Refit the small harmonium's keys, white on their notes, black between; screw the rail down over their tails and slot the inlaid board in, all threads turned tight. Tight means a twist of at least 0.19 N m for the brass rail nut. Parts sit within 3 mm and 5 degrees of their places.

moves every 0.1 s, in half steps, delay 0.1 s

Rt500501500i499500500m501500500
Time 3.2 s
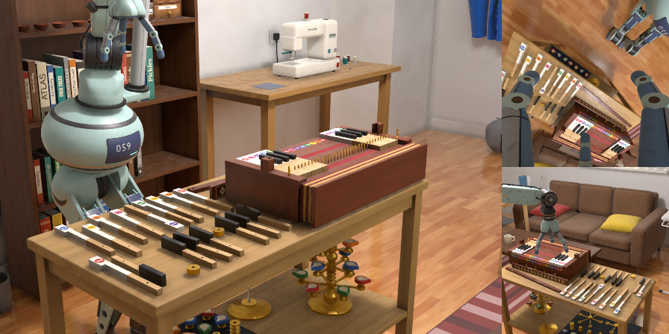C517 R422551681500600499560500580142t500418647i571541647m429541647e398478764

R504502498500510500500t500512500i490494500m510494500
R511506497500528500500
R521512495500554500500t500510499i491495499m509495499
R531516493500580500500t500507499i491495499m509495499
R539520489500598500500t500506500i490495500m510495500
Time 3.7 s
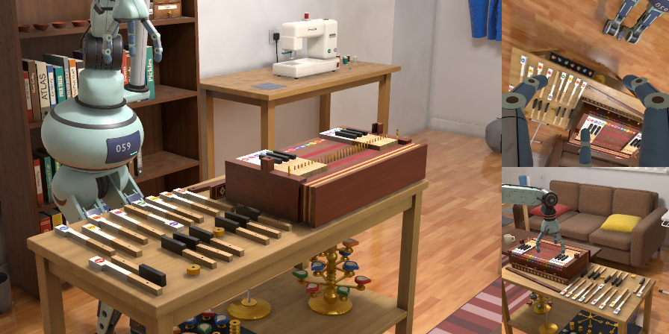C517 R425553680500600500581500559121t500431647i559534647m441534647e398478763

R540520488500604500500t500505500i490494500m510494500
R539520489500606500500t500506500i489494500m511494500
R541520491500606500500t500507500i490494500m510494500
R541522491500606500500t500508500i490494500m510494500
R540522488499606499500t500509500i490494500m510494500
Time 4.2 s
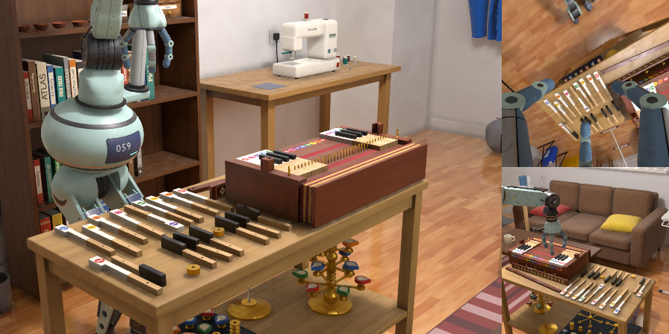C517 R436558677500600500594500465090t500442646i543525647m457525647e403482757

R540522488499608499500t500509500i490494500m510494500
R540520488500606500500t500509500i490494500m510494500
R539520489500606500500t500511500i490494500m510494500
R540522488499606499500t500512500i489494500m511494500
R540520488499606499500t500512500i490494500m511494500
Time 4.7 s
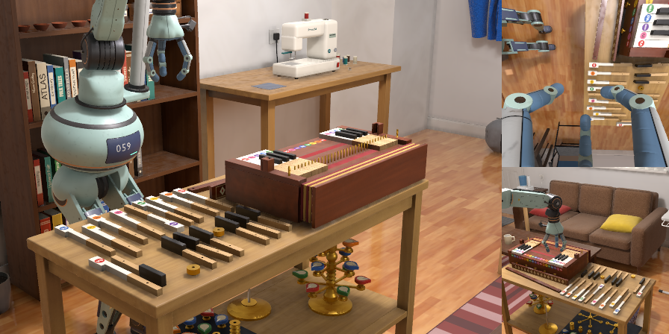C517 R447564674500600500521500402057t500457647i528516647m472516647e408486750

R541520491500606500500t500512500i495497500m505497500
R541522491500606500500t500512500i496497500m504498500
R539522489499606499500t500506500i499499500
R540520488499608499500t500507497i487493495m512493495
R540520488500608500500t500504500i499500500m501499500
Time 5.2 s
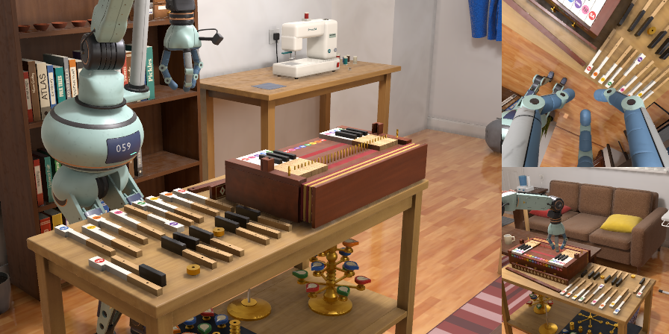C517 R458570670500600500429500429033t500473646i520511647m480512647e414492745

R542522489500608500500t500507498i492495496m508495496
R541522491499608501500t500501502i505503502m495503502
R539520489499606501500
R539520489499602499500t500498501
R532516491499584499500i502501501
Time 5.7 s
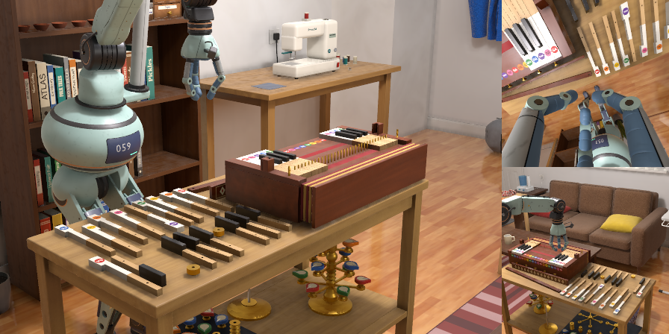C517 R469575667500600500402500521027t500478647i518511646m482511646e421500739

R522512493500562500500
R513508498500536500500
R506502500
hold
R499500499500500500500
